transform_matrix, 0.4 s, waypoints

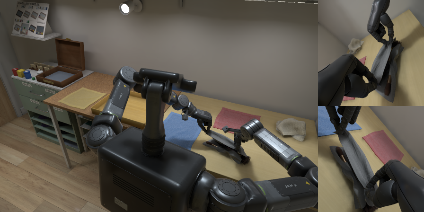R 558 -150 836, 0 -1 -100, 91 41 0, 0, tips 13 41 122, 17 53 124, 7 45 63, -10 43 56, -22 42 51. L 578 18 853, 12 -23 -97, -45 85 -26, 0, tips 14 -42 124, 20 -50 125, 7 -45 63, -10 -43 56, -22 -42 51. Base. Camera -337 -272 1602, 71 46 -54, 54 -84 -1
right matrix: -0.409 0.913 -0.002 0.558 0.913 0.409 -0.006 -0.150 -0.004 -0.004 -1.000 0.836; gripper: 0.000; thumb: 0.013 0.041 0.122; index: 0.017 0.053 0.124; middle: 0.007 0.045 0.063; ring: -0.010 0.043 0.056; little: -0.022 0.042 0.051
left matrix: -0.883 -0.454 0.121 0.578 -0.470 0.853 -0.228 0.018 0.000 -0.259 -0.966 0.853; gripper: 0.000; thumb: 0.014 -0.042 0.124; index: 0.020 -0.050 0.125; middle: 0.007 -0.045 0.063; ring: -0.010 -0.043 0.056; little: -0.022 -0.042 0.051
base: 0.000 0.000 0.000

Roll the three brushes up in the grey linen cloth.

right matrix: -0.417 0.909 -0.003 0.578 0.909 0.417 -0.002 -0.153 -0.001 -0.004 -1.000 0.847; thumb: 0.016 0.052 0.118; index: 0.018 0.042 0.119; little: -0.021 0.041 0.052
left matrix: -0.885 -0.448 0.123 0.598 -0.465 0.854 -0.234 0.019 0.000 -0.264 -0.964 0.861; thumb: 0.016 -0.060 0.117; index: 0.019 -0.033 0.118; ring: -0.011 -0.043 0.056; little: -0.021 -0.042 0.051
